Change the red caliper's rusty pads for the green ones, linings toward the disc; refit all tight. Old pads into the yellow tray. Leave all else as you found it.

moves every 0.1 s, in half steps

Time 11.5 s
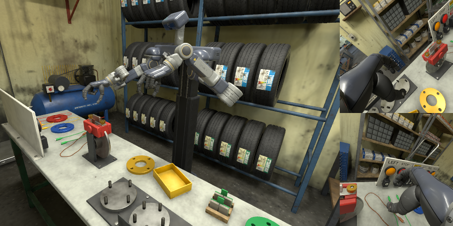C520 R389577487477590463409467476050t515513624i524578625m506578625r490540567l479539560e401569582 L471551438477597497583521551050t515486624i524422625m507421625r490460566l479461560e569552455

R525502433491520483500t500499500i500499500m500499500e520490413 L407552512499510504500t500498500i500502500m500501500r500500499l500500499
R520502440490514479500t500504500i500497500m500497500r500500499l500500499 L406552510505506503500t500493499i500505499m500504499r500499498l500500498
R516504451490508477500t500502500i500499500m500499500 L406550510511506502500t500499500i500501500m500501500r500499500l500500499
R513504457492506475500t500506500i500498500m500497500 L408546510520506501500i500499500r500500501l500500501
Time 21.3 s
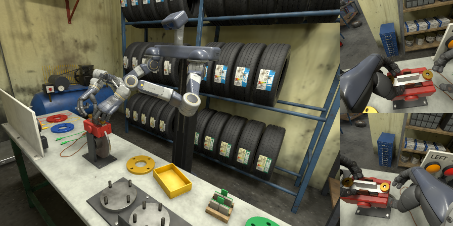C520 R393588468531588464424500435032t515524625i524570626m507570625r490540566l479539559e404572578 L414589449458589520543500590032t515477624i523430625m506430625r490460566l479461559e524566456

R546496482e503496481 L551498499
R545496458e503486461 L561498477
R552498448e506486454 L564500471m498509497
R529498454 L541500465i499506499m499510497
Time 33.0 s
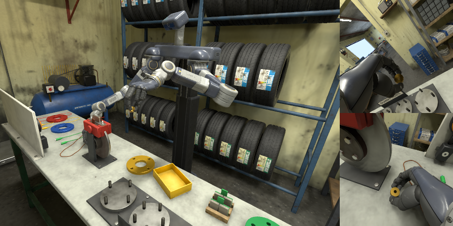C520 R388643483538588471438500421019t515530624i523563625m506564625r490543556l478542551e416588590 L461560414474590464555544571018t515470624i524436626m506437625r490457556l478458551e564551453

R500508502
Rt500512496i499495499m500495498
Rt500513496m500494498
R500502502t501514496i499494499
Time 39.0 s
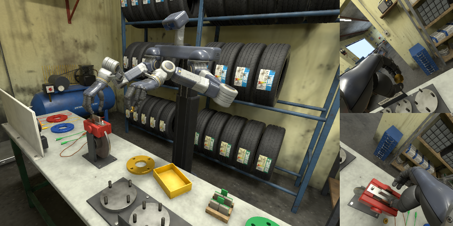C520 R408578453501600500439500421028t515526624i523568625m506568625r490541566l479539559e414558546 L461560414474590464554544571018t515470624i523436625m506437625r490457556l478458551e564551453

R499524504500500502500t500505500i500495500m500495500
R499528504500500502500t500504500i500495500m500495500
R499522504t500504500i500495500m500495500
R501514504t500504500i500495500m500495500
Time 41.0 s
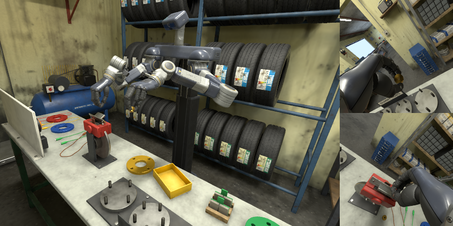C520 R412575464495599490439489421000t516543622i523552624m506551624r490541558l479540553e410565556 L461560414474590464554544571018t515470624i523436625m506437625r490457556l478458551e564551453

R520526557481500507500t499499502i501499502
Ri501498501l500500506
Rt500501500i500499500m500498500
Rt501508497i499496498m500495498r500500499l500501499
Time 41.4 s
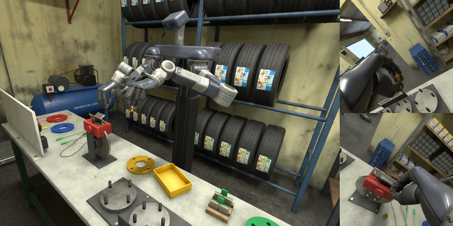C520 R415578471491598481440480423000t515541625i524552626m506551626r490540565l479539560e410573564 L461560415474590464554544571018t515470624i523436625m506437625r490457556l478458551e564551453

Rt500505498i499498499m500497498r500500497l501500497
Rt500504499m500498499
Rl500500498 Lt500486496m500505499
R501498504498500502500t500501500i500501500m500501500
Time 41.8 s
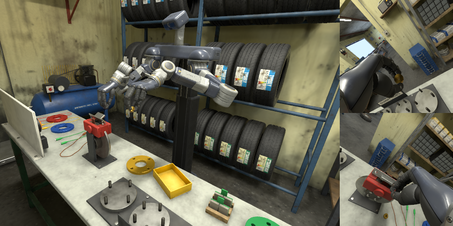C520 R415578470491598482440480423000t515542624i523552625m507550625r491540563l479539557e410573564 L461560414474590464554544571019t515470624i523436625m506437625r490457556l478458551e564551453

R502500502495500505500t500492500i501508500m500509500r499500501l500500501
R504502501489500508500t500485500i502513500m501516500r500500502l500500502
R504500501482500513500t499484500i500515500m500516500r500500502
R504500501477502520500r500500502l500500502
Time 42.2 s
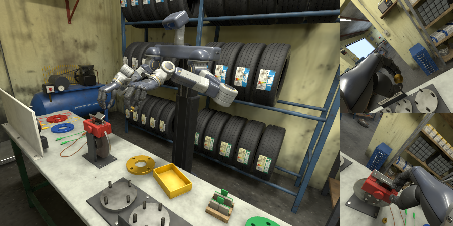C520 R415579470485595474441470425019t515530624i525563625m507564625r490540564l479539558e412576567 L461560414474590464554544571019t513470624i523436625m506437626r490457556l478458551e564551453

R507502503475502522500t500495500r500500502
R508504501475500522500
R506504499473500523500e516530532 Lt503486496m500506497
R504506497473502523500
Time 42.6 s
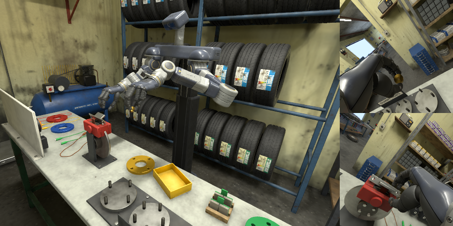C520 R416579468469585457448447433028t515525624i524568625m507568625r490540566l479539560e415583574 L461560414474590464554544571018t513470624i523436625m506437625r490457556l478458551e564551453

R503506495473502523500
R503508493473500523500
R501508494473500523500
R499508494475502521500
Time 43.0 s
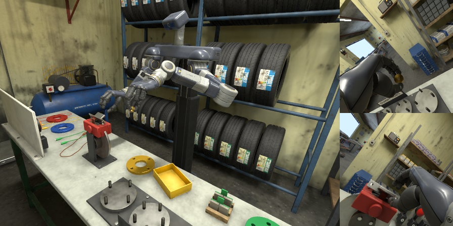C520 R416580466455568442459426446029t515525624i524568625m507568625r490540566l479539560e421590580 L461560414474590464554544571018t515470624i523436625m506437625r490457556l478458551e564551453

R501508494477502518500e517514513
R501506496482500515500
R500502500490500510500
R500502502
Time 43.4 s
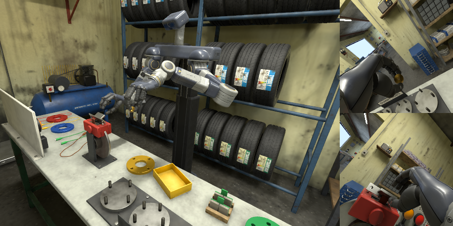C520 R416581464448554434467416457029t515525624i524568625m507568625r490540566l479539560e424593582 L461560414474590464554544571018t515470624i523436625m506437625r490457556l478458551e564551453

R500500502498500502500
hold
hold
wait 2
R499496504
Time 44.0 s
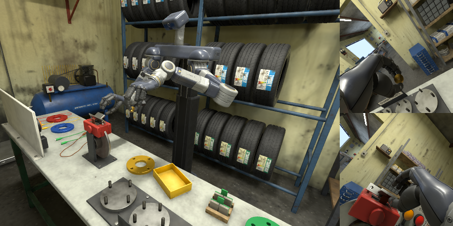C520 R416581464448553434468415457029t515525624i524568625m507568625r490540566l479539560e424593582 L461560414474590464554544571018t515470624i523436625m506437625r490457556l478458551e564551453

hold
hold
R495504497t500502500i500498500m500498500
R490510490t500505500i500495500m500495500
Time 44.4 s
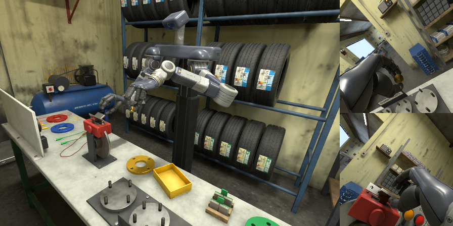C520 R415582463448553434468415457027t515526624i524568625m507567625r490540566l479539560e424593582 L461560414474590464554544571018t515470624i523436625m506437625r490457556l478458551e564551453

R487512486500500498500t500505500m500495500
R487512484t500505500i500495500m500495500
R490510488t500504500i500495500m500495500
R493506495t500504500i500495500m500495500
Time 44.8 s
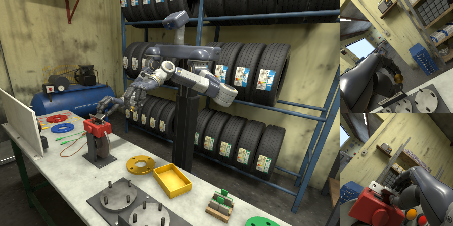C520 R412585460448554434467416457014t515532624i524561626m507561626r490540566l479539560e423592580 L461560414474590464554544571018t515470624i523436625m506437625r490457556l478458551e564551453

R498502500t500504500i500495500m500495500
Rt500504500i500495500m500494500
Rt500504500i500495500m500494500
Rt500505500i500494500m500494500
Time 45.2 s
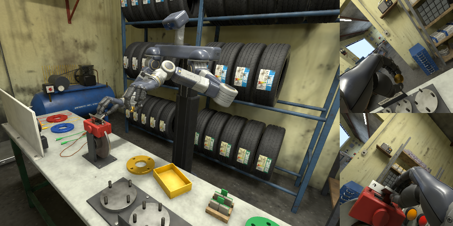C520 R412585459448554433467416457006t515535625i524556626m507555626r490540566l479539560e423592580 L461560414474590464554544571018t515470624i523436625m506437625r490457556l478458551e564551453

Rt500501499i500497499m500498499 Lt503486496m500505498
Rt500507498m499497498r500500499l500500499
Rt501513495i499496497m499495496r500500497l500500497
R500498502t501516494i498494497m499493496l501500497
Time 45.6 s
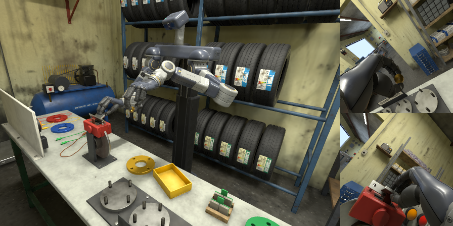C520 R412585459448554434467416457004t515535624i524555625m506554625r490540565l478539558e423592580 L461560414474590464554544571019t516470624i524436625m507437625r490457556l478458551e564551453

R500494502502500498500r500500497
R498492502505500495500r500500497l501501498
R498488502509500492500t502514496l501501498
R498486500510500490500r500500497l500500498
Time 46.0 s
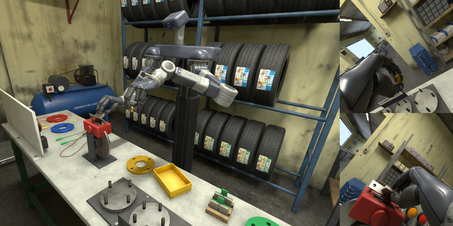C520 R412584459450558436464419454003t515536624i524555625m506554625r490540561l479540555e422591578 L461560414474590464554544571019t516470624i524436625m507437625r490457556l478458551e564551453

R496484499514500487500i499493498r500500497l500500498
R493484497520500484500
R495484497521500482500r499501497l500501498
R495484495523500482500
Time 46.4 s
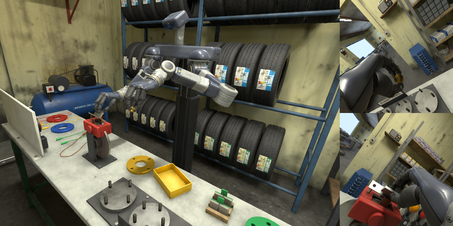C520 R411581458459574446454433442003t515536624i524555625m506554625r490541558l479540553e418586573 L461560414474590464554544571019t516470624i524436625m507437625r490457556l478458551e564551453

R495484495523500482500e473458462
R493484495523500482500t501514495r500501499l500501499e473456462
R493486493525500479500e479456461
R493486493525500479500
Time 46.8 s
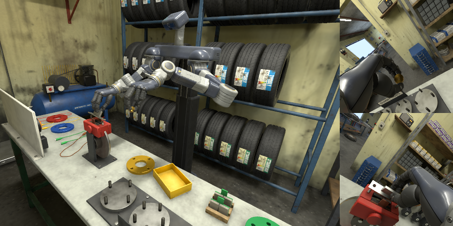C520 R410579456471588462446452431003t515536624i524555625m506555625r490542557l478542552e413577565 L461560414474590464554544571019t516470624i524436625m507437625r490457556l478458551e564551453

R493486493525500481500i498493497r500501499
R492486491525498479500
R492486491525498479500
R493488493525500479500
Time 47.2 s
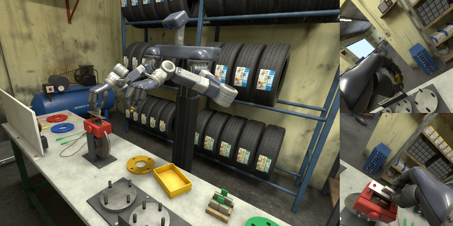C520 R408577455484596478441473424003t515536624i524555625m506555625r490542556l478542551e412567556 L461560414474590464554544571019t516470624i524436625m507437625r490457556l478458551e564551453

R493486493525500481500
R493484493525500481500
R493484495520500484500
R496484499514500487500 Lt501486496
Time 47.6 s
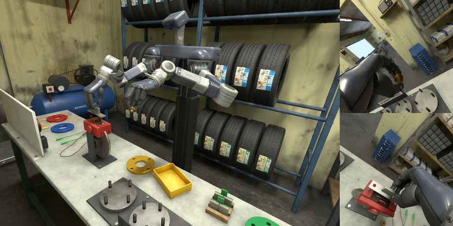C520 R407574453499600497439497421003t515536624i524555625m506555625r490542556l478542551e413557547 L461560414474590464554544571019t516470624i524436625m507437625r490457556l478458551e564551453

R499482508
R504484524500500500500
R509500551491500506500e479532542
R513518577481500509500e472564576
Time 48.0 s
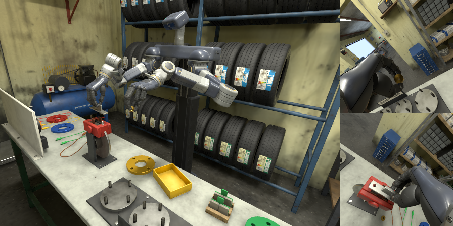C520 R409573460497600495439494421003t515537624i524555625m506555625r490542556l478542551e411558550 L461560414474590464554544571019t515470624i524436625m507437625r490457556l478458551e564551453

R515538587473500511500
R517556584471500511500
R519568576475500510500
R518576568483500507500
